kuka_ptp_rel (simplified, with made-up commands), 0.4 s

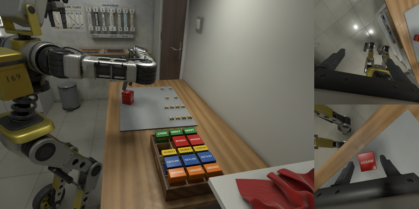R joints 81 58 -81 107 -77 82 -58, 410 -198 118, -9 33 -94, 97 26 0, 69. L joints -9 139 42 101 144 -100 39, 325 240 411, 0 0 -100, 0 -100 0, 110. Torso joints 372. Base. Camera -294 -850 507, 75 47 -47, 55 -83 4

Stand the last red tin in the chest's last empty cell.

R: PTP_REL {A1 -1.34, A2 -0.02, A3 -0.51, A4 -0.10, A5 -1.04, A6 -1.31, A7 -0.48}
L: PTP_REL {A1 -0.06, A2 0.08, A3 0.02, A4 -0.05, A5 0.02, A6 0.02, A7 0.00}
